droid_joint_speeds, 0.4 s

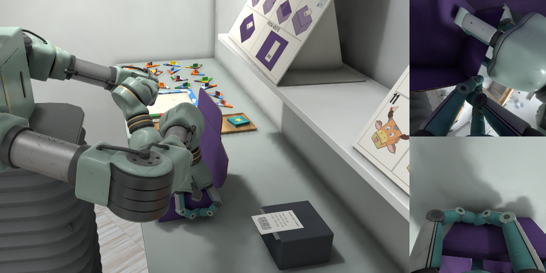R joints 82 32 -93 109 -139 102 76, 487 -120 768, 14 -1 -99, -87 47 -13, 7, tips 0 -13 130, 0 -2 130, -18 10 132. L joints 65 19 -77 124 -153 81 51, 407 -116 837, 24 -65 -72, 82 -26 51, 21, tips 0 -33 130, -5 2 148, -15 -8 155. Torso joints 255. Base. Camera 381 -949 1386, 13 89 -44, 99 -14 1

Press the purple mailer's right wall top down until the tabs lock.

[0.00, 0.00, 0.00, 0.00, 0.00, 0.00, 0.00, 0.93, 0.000, -0.023, 0.013, 0.025, 0.018, 0.025, -0.028, 0.015, 0.020, 0.00, 0.00, 0.00, 0.00, 0.00, 0.00, 0.00, 0.74, 0.000, -0.005, -0.003, 0.019, -0.017, 0.004, 0.000, 0.000, 0.000, 0.000, 0.000, 0.000, 0.000]
